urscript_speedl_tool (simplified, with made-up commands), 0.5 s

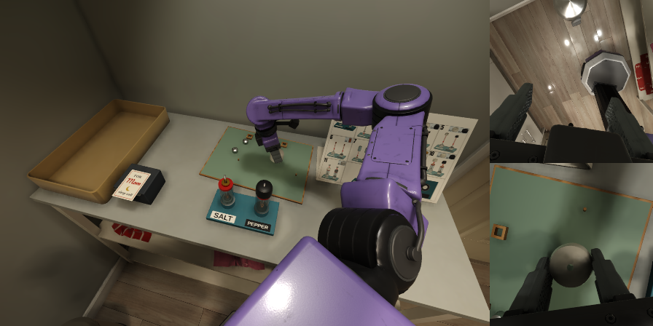R 115 574 535, 34 94 4, 9 1 -100, 49. L -531 223 -147, 0 100 0, 73 0 69, 94. Base. Head -43 50. Camera 681, 0 76 65, 100 0 0

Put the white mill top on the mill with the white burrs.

right: speedl(in_tool([-0.092, 0.101, -0.186, 0.06, 0.00, -0.16]), a=5)
right: rq_move(150)
left: speedl(in_tool([0.000, 0.000, 0.000, 0.00, 0.00, 0.00]), a=5)
left: rq_move(0)
set_base([0.000, 0.000, 0.000])
set_head([0.00, 0.00])
